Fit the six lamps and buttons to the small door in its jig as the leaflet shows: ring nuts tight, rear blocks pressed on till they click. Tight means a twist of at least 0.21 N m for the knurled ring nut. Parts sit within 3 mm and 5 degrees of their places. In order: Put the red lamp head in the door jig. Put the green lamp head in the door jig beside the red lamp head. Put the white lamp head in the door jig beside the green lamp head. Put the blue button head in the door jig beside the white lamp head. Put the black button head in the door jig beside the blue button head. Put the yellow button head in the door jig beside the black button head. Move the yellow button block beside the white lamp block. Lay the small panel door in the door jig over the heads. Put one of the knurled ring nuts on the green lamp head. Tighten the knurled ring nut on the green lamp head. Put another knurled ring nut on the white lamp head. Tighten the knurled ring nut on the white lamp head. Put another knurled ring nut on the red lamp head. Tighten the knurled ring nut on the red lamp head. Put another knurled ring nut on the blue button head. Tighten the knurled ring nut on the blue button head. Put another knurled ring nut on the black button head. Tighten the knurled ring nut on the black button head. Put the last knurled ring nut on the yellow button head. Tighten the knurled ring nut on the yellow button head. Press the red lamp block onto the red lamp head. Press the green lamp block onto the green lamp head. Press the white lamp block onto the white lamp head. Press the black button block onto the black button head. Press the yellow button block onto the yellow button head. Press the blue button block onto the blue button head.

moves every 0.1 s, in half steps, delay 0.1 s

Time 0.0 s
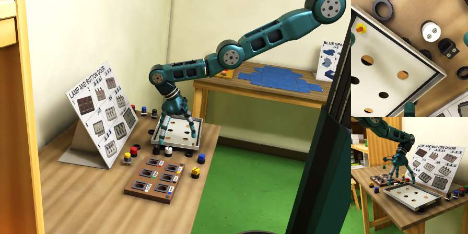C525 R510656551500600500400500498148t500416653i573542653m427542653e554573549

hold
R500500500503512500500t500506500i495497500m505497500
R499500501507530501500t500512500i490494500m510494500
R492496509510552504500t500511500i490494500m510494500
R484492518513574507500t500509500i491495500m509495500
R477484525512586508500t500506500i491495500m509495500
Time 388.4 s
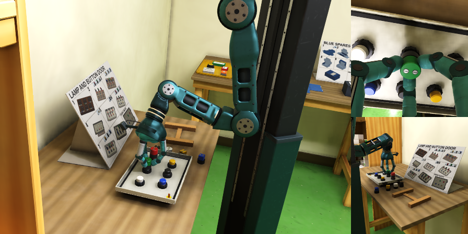C525 R491656497498600501556500583020t500482651i518510651m487508651e565613499

Rt501524486i469480476m530486479
Rt501524486i469480476m530486479
Rt501523487i470481478m529486481
Rt500512494i484490491m515493492
Rt500499500i499500500m501500500
Ri501500500m499500500
R500496500t500499500i501500500m499501500
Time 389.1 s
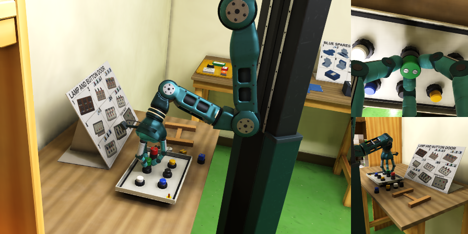C525 R491656497498600501556501583022t500481651i519511652m486508652e565612499

R500492500t500499499i501501499m499501499
R500486500t500497499i502501499m498501499
R500480500t500491500i507504499m490506499
R500474500t500492501i506504500m490506500
R498464509500502500500i503502501
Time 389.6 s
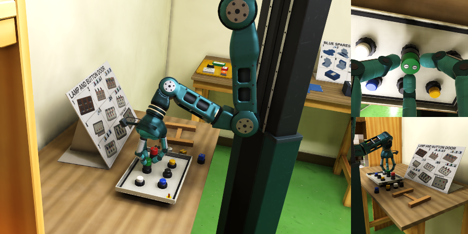C525 R491653497497600501556501583030t500476651i522513651m482510651e565613499

R494454521499508501500m497502501
R488454549496518504500
R482460584492532509500
R493476608491540510500
R516496618489542512500
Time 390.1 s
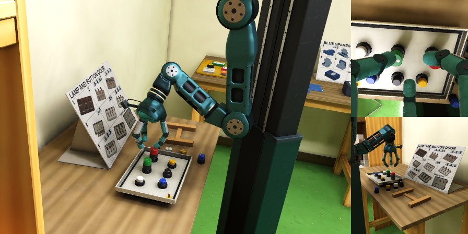C525 R488642508493600498567506574042t500470652i526515652m474515652e558614497

R546518610488542510500
R570534592488540510500
R576544568490536507500
R571552544490530505500
R553552525493520502500
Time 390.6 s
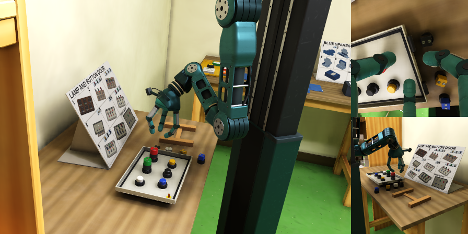C525 R500646534480598490588522542042t500470652i526515652m474515652e552614489

R530548512497512500500
R514534505
R504514501500502497500
R501504499
hold
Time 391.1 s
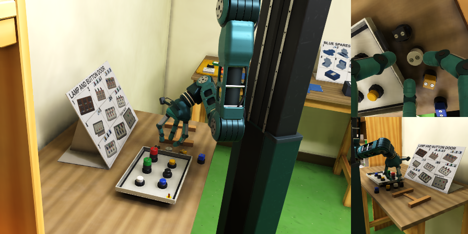C525 R508656538478597489592525532042t500470652i526515652m474515652e549613486

hold
R501508501500502500500
R504522501500506500500
R504532501
R503536500
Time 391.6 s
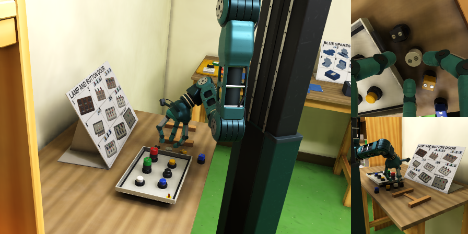C525 R509659538478597489592524529042t500470652i526515652m474515652e549613485

R501534501
R501530499
R500520500
hold
hold
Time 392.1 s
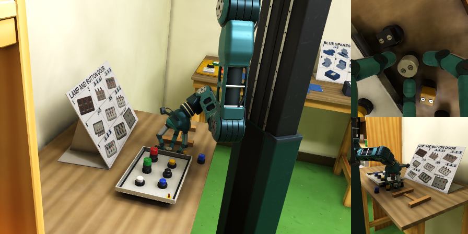C525 R509667538478597489593524529042t500470652i526515652m474515652e549613484

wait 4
R499498501
hold
R500500500
hold
Rt500502500i497498500m503498500
R500500500500502500500t500508500i492496500m508496500
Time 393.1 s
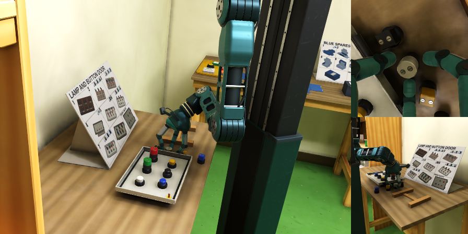C525 R509667538478597490593524529042t500470652i526515652m474515652e549613484

Rt500511500i490494500m510494500
R500498500t500511500i489494500m510494500
Rt500508501i493496500
Rt500506496i490494494m510494494
Rt500516490i477487484m523487484
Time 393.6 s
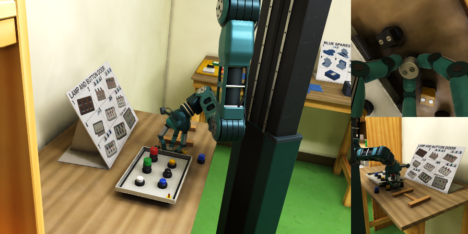C525 R509666538478597490593524528024t500480653i518510654m482510654e549613484

R500500500t500525483i468481473m532481474
R500496500t500524486i469482476m531482476
R500490500
R500484500
R500476500
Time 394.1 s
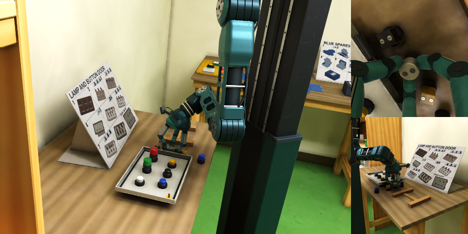C525 R509666538478597490593524528020t500482651i516509652m484509652e549613484

R500468500
R500464500
R500468500
R500480500
hold
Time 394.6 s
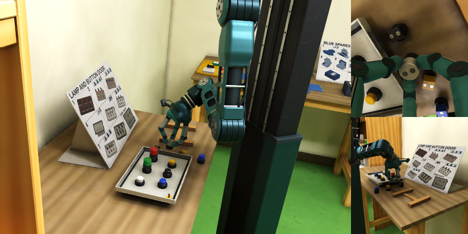C525 R509657538478597490593524528020t500482651i516509652m484509652e549613484

hold
R499496501501498499500
R493476499510490501500
R487456496523480502500
R478450491544462505500
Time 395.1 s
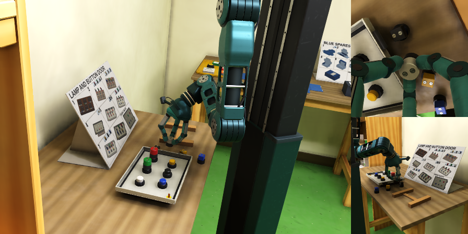C525 R508654538478597492592523532020t500482651i516509652m484509652e549613484

R468456487563444509500
R464466486571434511500
R464474486573430513500
R467482486570430513500
R468486487569428514500
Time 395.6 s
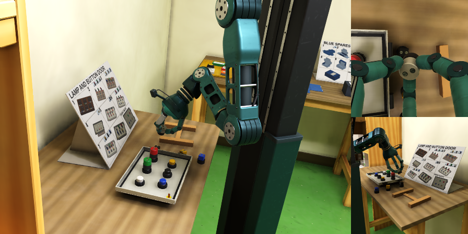C525 R500643536464588532561496579020t500482651i516509652m484509652e560609475

R467490486569426514500
R468492484567426513500
R471494484566424514500
R472496483564424513500
R472498483564422513500
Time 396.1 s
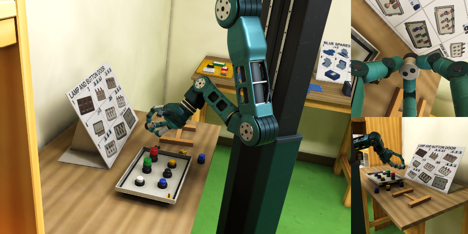C525 R490640533427555540505445583020t500482651i516509652m484509652e566604468

R472496483564422513500
R474498481563422512500
R475498480563420512500
R475498480563420512500
R476498478563420512500
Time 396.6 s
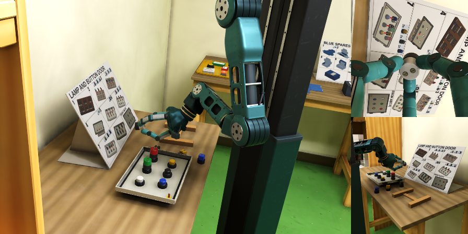C525 R482639527405531501471408526020t500482651i516509652m484509652e561607471

R478498477563420512500
R476496475561420510500
R476498473561420510500
R478498471561420510500
R480500468561422510500
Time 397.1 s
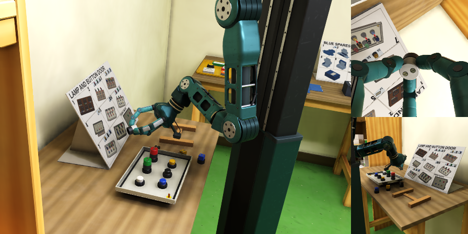C525 R476638519421536450491413452020t500482651i516509652m484509652e558612486

R480500463563420512500
R481504458563420512500
R484508453563422512500
R487510450564424510500t500522488i469483476
R488510451564424510500
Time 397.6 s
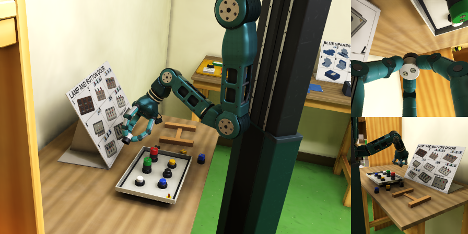C525 R472640508463566435548454425020t500482651i516509652m484509652e555614497

R491510456563426512500
R494510462563428512500
R497508473557436512500
R499504483549446509500
R501502490537460507500
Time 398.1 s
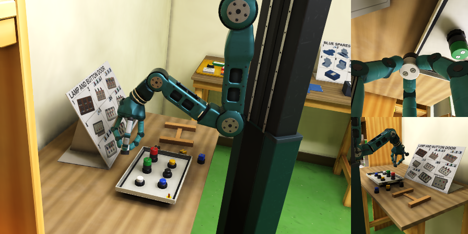C525 R471644498489595470592498461020t500482651i516509652m484509652e554614502

R500500494526472507500
R501500499513484504500
hold
hold
B500500499
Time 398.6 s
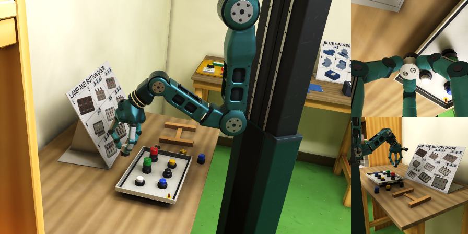C525 R471644497490599488598508484020t500482651i516509652m484509652e555614503

B500500491
B499500477
B498500461
B498500447
R500500503 B498500437
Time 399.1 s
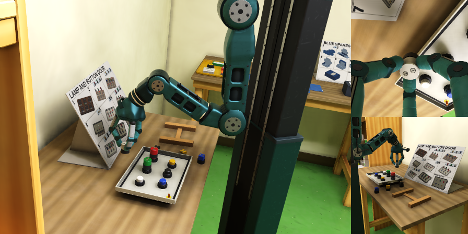C525 R471644503489599489597508478020t500482651i516509652m484509652e555614504

B497500432
B497500430
B497500433
B497500440
B497500451
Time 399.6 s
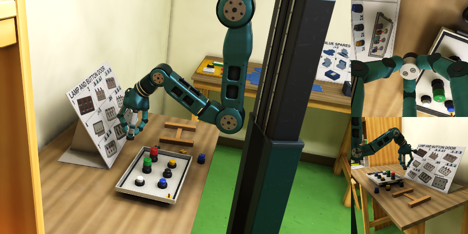C525 R473644527487599491589508455020t500482651i516509652m484509652e555614507

B498500465
B499500481
hold
R498500496t500521488i468483476m531483477
R500500497
